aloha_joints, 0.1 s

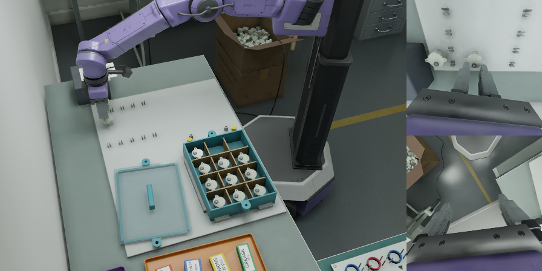R joints 156 28 54 127 -17 -79 90, 330 -75 273, 0 0 -100, 0 100 0, 94. L joints 106 16 -7 42 24 -74 14, 643 423 66, 0 0 -100, -20 98 0, 22. Torso joints 719. Base. Camera 295 1407 1036, 3 -68 -73, -100 -5 1
[1.842, 0.271, -0.123, 0.734, 0.415, -1.293, 0.249, 0.23, 2.726, 0.492, 0.940, 2.208, -0.290, -1.383, 1.579, 1.00, 0.719, 0.000, 0.000, 0.000]

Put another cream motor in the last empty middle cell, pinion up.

[1.831, 0.272, -0.121, 0.725, 0.416, -1.291, 0.248, 0.23, 2.726, 0.492, 0.940, 2.208, -0.290, -1.383, 1.579, 1.00, 0.719, 0.000, 0.000, 0.000]
